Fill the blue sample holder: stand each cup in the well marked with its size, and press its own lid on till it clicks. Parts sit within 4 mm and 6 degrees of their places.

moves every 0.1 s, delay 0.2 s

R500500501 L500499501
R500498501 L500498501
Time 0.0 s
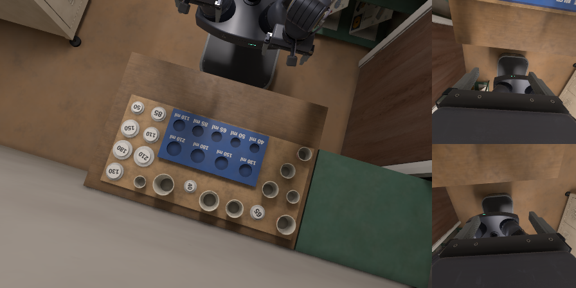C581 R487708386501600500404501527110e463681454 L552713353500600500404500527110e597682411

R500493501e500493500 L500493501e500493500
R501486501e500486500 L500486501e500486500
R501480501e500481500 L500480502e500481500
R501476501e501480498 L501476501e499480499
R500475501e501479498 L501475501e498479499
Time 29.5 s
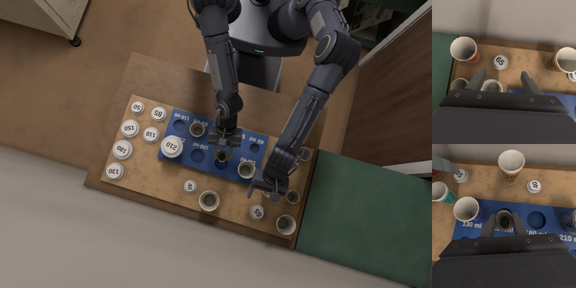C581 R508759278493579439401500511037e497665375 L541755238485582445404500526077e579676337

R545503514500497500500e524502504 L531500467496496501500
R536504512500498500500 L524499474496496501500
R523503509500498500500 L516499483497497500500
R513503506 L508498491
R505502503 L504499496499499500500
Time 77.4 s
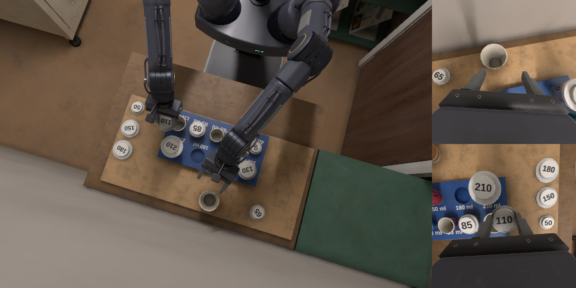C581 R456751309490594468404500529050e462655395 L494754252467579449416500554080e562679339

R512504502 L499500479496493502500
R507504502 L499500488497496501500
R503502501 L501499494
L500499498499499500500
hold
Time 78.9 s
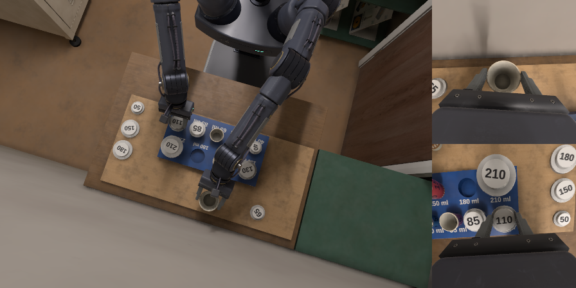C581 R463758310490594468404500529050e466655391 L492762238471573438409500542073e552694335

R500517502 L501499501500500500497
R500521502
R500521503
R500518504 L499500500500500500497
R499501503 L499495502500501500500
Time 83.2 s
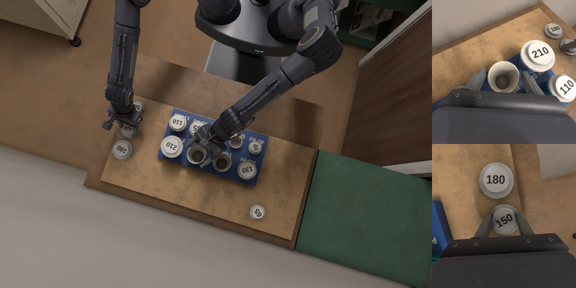C581 R414775308486594469409501542053e444673386 L480760280444573460442500581080e567674341

R504473499500499501500 L503479499500499500496
R509465498500498501500 L507475495501497499500
R518460494500497500500 L515476487501494499497
R527460490500497500500 L523483480501492498500
R535467487500497500500 L528496476502491498497
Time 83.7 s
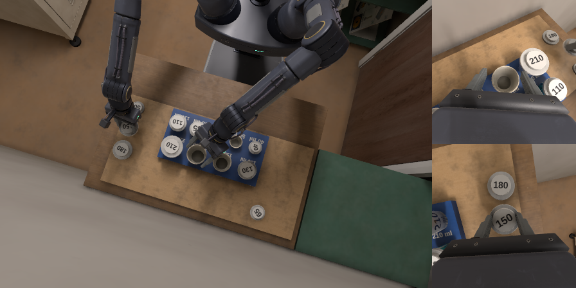C581 R417762307486594469408500540053e446668389 L482751278446574459439500579073e569671343

R541475485500496500500 L530505473502491498500
R546482483500496500500e515496493 L531511472501490498497
R548488482500496500500 L531512473501490498500
R548493482500497500500 L530511474502491499497
R548495482500497500500 L530511474502491499500
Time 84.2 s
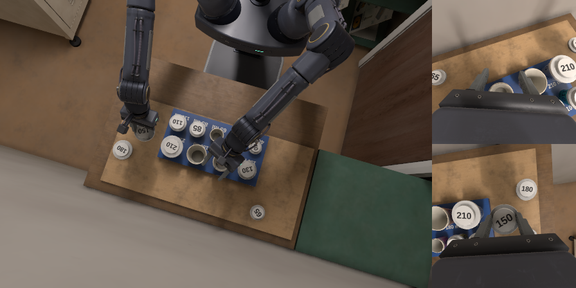C581 R438747298489594468406500534053e455662390 L497752264457577453426500568067e573671342

R550498482500496500500 L530511473502491499497
R548501482499496500500 L529511474502491498500
R549502482499496500500 L530510473501490498497
R549502482500496500500 L530511474502490499500
R549502482500496500500 L530511475502491499497
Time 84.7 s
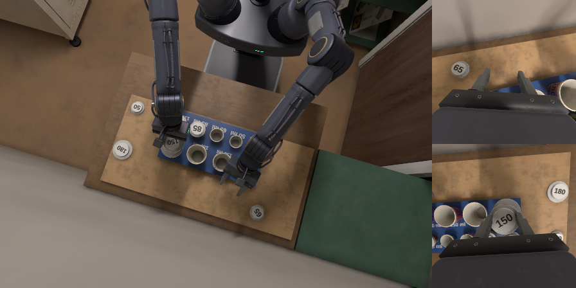C581 R464747288491594467404500527053e466663382 L513758249467580449416500554058e575677337

R548503482499497500500 L530511474502491499500
R548503482499497500500 L529511474502491499497
R547504482500496500500 L529511475502491499500
R542505485500496499500 L525509478501492499500
R534505488 L521507482501493499500
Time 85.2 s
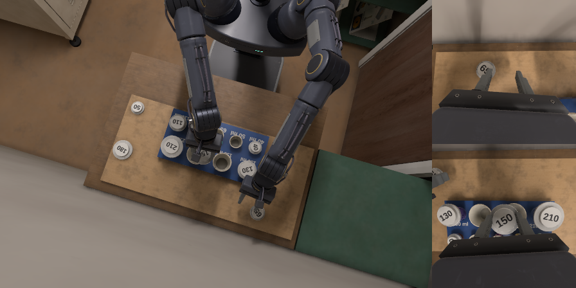C581 R490748278493594466402500521053e480668372 L529765234477583448408499539052e576687331

R520504493499499500500 L513504490501495499500
R511504496 L508502494
R505502499500499500500 L503500498500499500500
L501499500
hold
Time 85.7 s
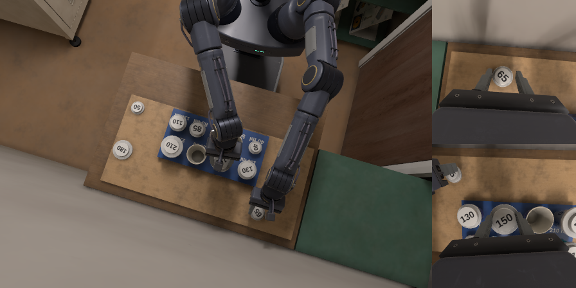C581 R504751272494594466402500518053e489675366 L538768226483584448405500530052e576697328

hold
L500499501
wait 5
R499500502 L499498502
L498498503
hold
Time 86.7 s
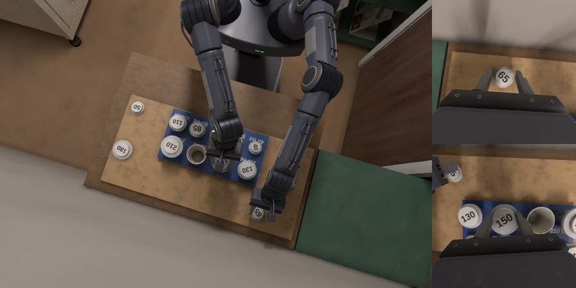C581 R504751272494594466401500517053e489676366 L538768226483584448405499530052e576697327

hold
hold
L500507502500499499497
L500515503500499499496
L500515503
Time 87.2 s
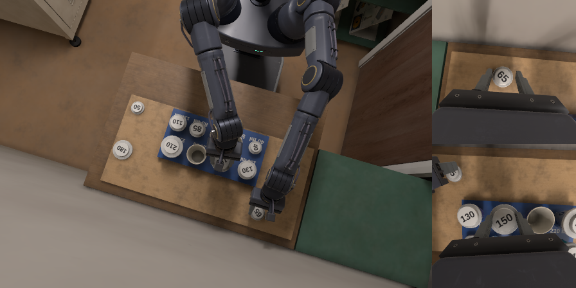C581 R504752272494594466401500517053e489676366 L538768226484584448404500530052e576697327

R500500501 L501510502499500500497
R500507502 L500504501
R501514502 L499500501500500500497
R501514502
R500510502500500500505 L500499502500500500497
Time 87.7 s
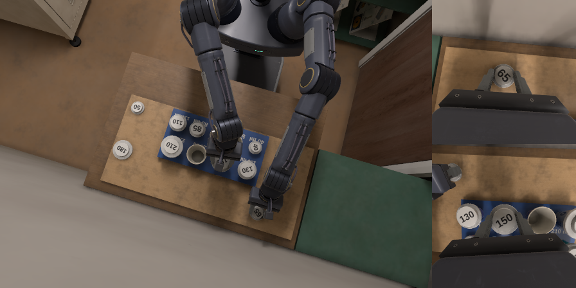C581 R504754272494594466401500517053e489676366 L538774227485584447404500529042e575699327

R499511502
R499514502
R500520503
R499524503
R499525503
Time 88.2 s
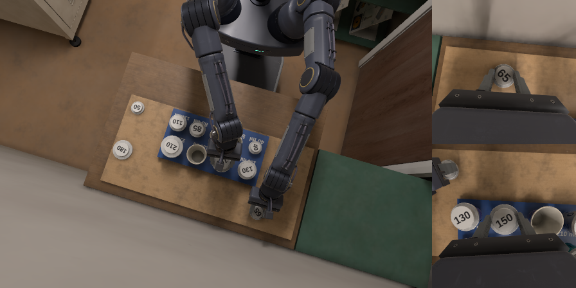C581 R504758272494593465401501517058e489677365 L538774227485584448404500529042e575699327

R499522503 L499499499
R499504503 L499494499
R497485503503500500504 L499486501
R488473503501501500500 L498475505
R478468506499502500500 L496467511500501500500
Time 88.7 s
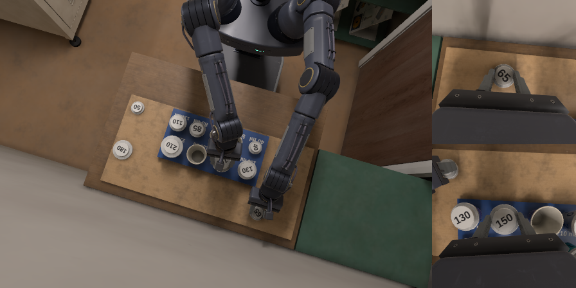C581 R504758273494594466401500517058e489678365 L538773227485584448404500529042e574700327

R464477509500503500500 L492465518
R455487508500503500500 L487469525500502500500
R449494508500503500500 L483473531e502467516
R451498509500503500500 L482479535500502500500
R450500509500504500500 L481484538500502500500
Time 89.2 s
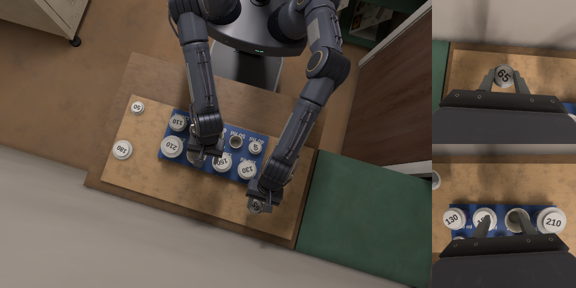C581 R487747275493594466402500521062e482671370 L533757235483584448405500531042e576685332

R450501509500504500500 L480488539500502500500
R451503508500504500500 L479491539
R451505508500503500500 L480493539500502500500
R450506508500503500500 L480495540
R450506509500504500500 L479496541501502500500
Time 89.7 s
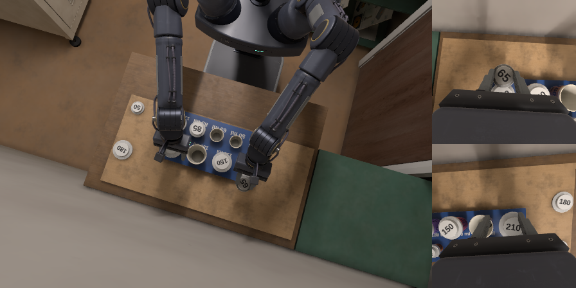C581 R460748279491594467404500528062e469670374 L522750256481584448406500534042e574668344

R451507509500504500500 L479497540501502500500
R452509508500504501500e476514502 L480498539500502500500
R451512508500504501500e476516501 L479500541500502500500
R452513508500503500500 L479501540
R455516507499503500500 L480503539500502500500
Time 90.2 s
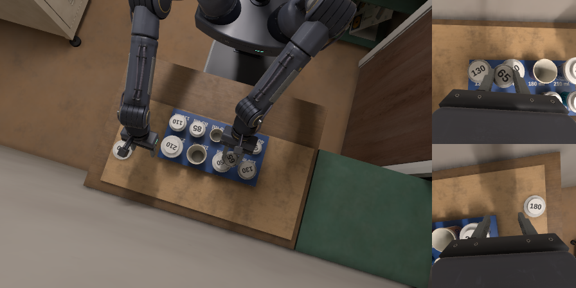C581 R432752283488594468406500535062e456674376 L511749277479584449407500538042e568658355

R458521507499504500500 L481507538
R468523506500503500500 L485511532500501500500
R477523505500503500500 L489514524501501500500
R488518503 L494512514501501500500
R497512501500501501500 L499509506500501500500
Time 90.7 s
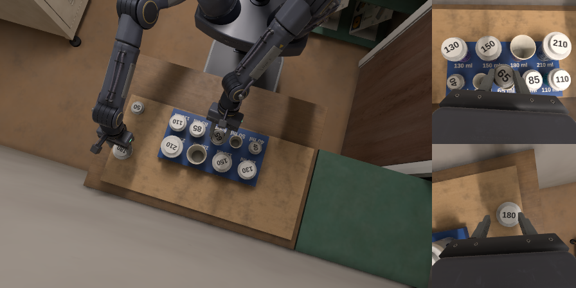C581 R410763287487594468408501540062e445684376 L500753296478584450408500540042e559654367

R500506501 L500505503
L501502501
R501499501
L501500501
hold
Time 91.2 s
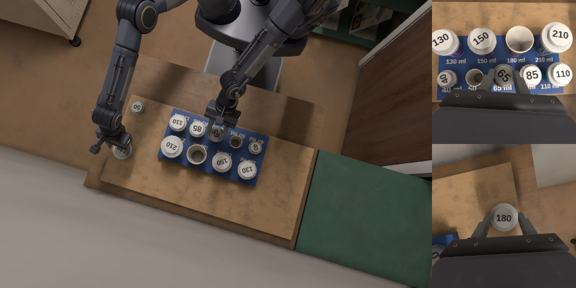C581 R408768287486594469409500541062e444688375 L499756299478584450409500541042e555654368

hold
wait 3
R503499500 L503500500
L503500499
R502499501
hold
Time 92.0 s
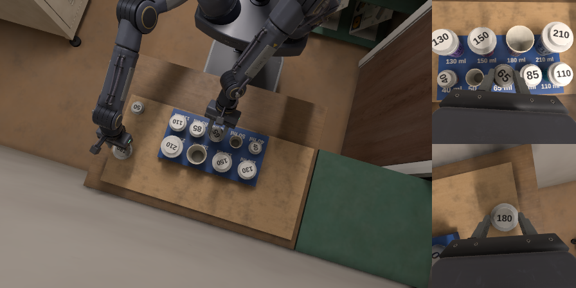C581 R408768287486594469409500541062e444688375 L499757299478584450409500541042e555655368

hold
R500507501500500500497
R500514500500500500496 L501500501
R500514500 L501506502
R501509501 L502512503
R501504501500500500497 L502512503
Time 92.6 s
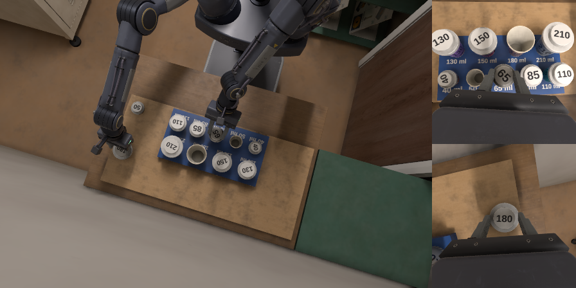C581 R408772287486594469409500541062e444690374 L499757298478584450409500541042e555655368

L501509501500500500505
R502499500500500500497 L502510501
L502513501
R501499501 L502518502
L502521502
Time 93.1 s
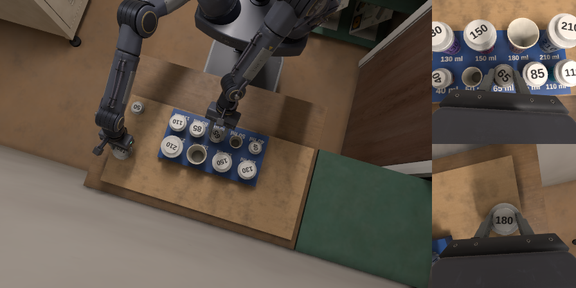C581 R408775287486594469409500541053e444692373 L500762299477583450409500541042e550657368

L503521501
R501498499 L504517501
R501492499 L504502501
R501483499 L506485500503499498535
R505471500500499500500 L515478499503499499500
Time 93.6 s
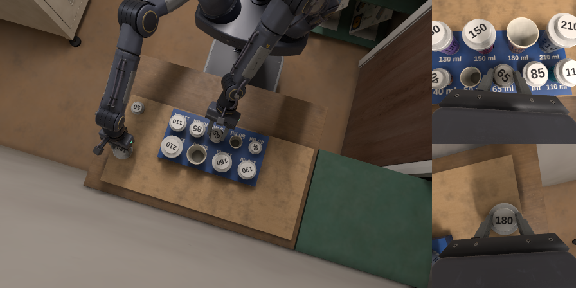C581 R408774287486594469409500541053e444692373 L499763299477582448409500541045e548657369

R510462502499498500500 L526478500502499500500
R520459501500497501500 L537485499503498499500
R530462499500496501500 L542489497504498498500e539492492
R540468496500495500500 L545491496504498498500
R546475496500495500500 L545492496503498499500
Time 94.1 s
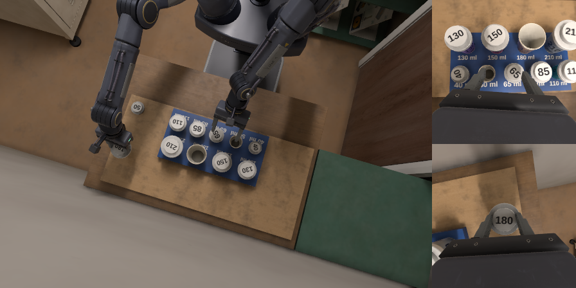C581 R412759287487594468408500539053e446683376 L509755298480585452408500539080e563652368

R549482497500495500500 L545492497504498499500
R550488497500496500500 L545492497504498499500
R551492496500496500500 L544492497503498499500
R553495496500495500500 L545492497504498498500
R552496496500495500500 L544491497504498498500
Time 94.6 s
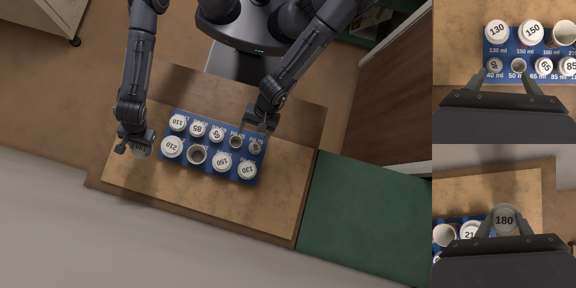C581 R436747284489594467405500531053e456672378 L534750296484589458407500536080e584648367

R552498496500495499500 L544491496503497499500
R551500496500495499500 L544492497503497499500
R550502496500496500500 L543492497504498498500
R543505497500496500500 L537493497503498499500
R535508498500497500500 L531494498503498499500
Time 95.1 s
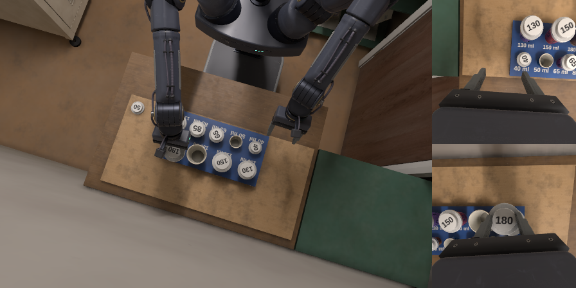C581 R465746281493594466402500522053e468668376 L559746294488592463405500532080e599647371

R521508499500498500500 L520495499
R511507500 L511497500
R503505501 L506499501
L502499501
hold
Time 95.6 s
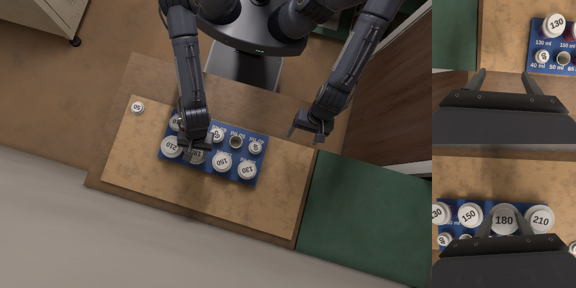C581 R481750280494594466401500517053e475669373 L573743292490594467404500530080e605647374

R500499501 L500499501
hold
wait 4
R498500502 L498499502
hold
hold
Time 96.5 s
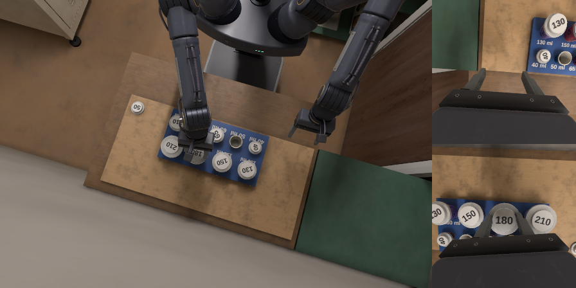C581 R482750280494594466401500517053e476669373 L574743292490594467404500530080e605647374

hold
R499507501
R498514501
R499515501
R500511501500499500505
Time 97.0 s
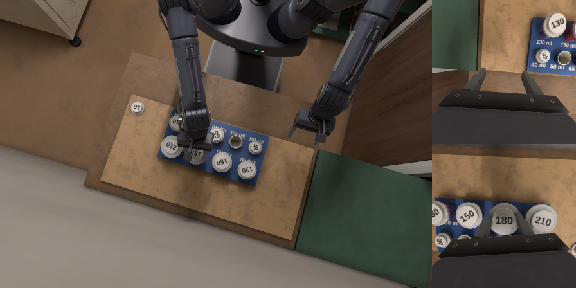C581 R481752280494594466401500517053e475669373 L573743292490594467404500530080e605647374

R500511501
R500514502
R500520503 L499500500501500500500
R500524503 L499500500
R499525503
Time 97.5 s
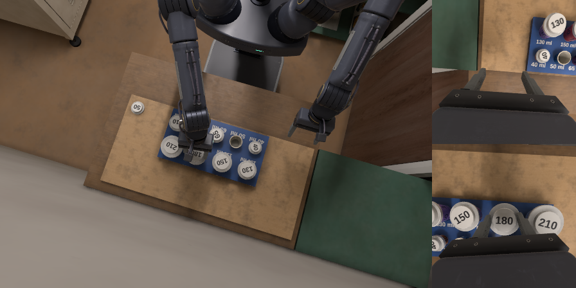C581 R481757280494593465401500516057e475671371 L573743293490594467404500530080e605647374

R499522504
R499505503
R497487504503500499497
R489477509501501500500
R480475518500502500500
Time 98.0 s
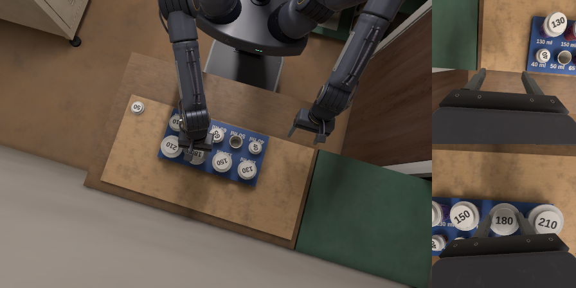C581 R481756280495594466401500516058e475670372 L573744292490594468404500530080e605648373

R471486526500503500500e481483521
R465496530500504500500e478485522
R462503531500505500497
R462506532500505500500
R462508532500504500497
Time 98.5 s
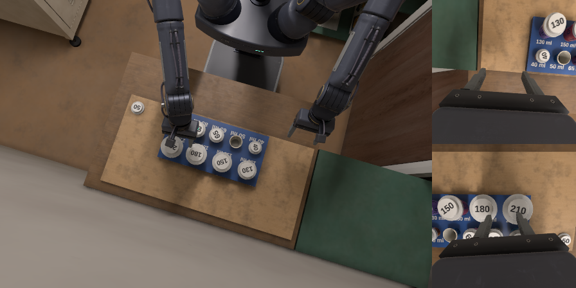C581 R467749291493594466402500522051e468663381 L573743292490594468404500530080e605647374

R462510532500504500500
R463511531500505500500
R463511530500505500500
R463512531500504500500
R463513531501505500500
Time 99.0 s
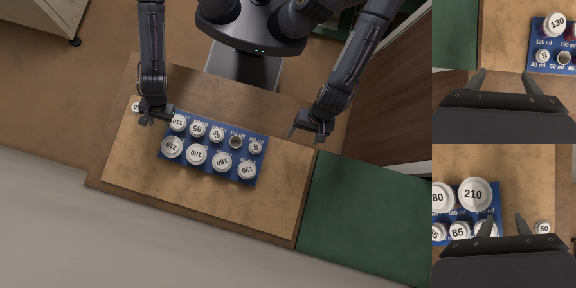C581 R446755308490594467405500530048e458658393 L573743292490594468404500530080e605647374

R463515531501505500500
R465516530500504500500
R470517526500504500500
R478516519500503500500
R486513512500502500500
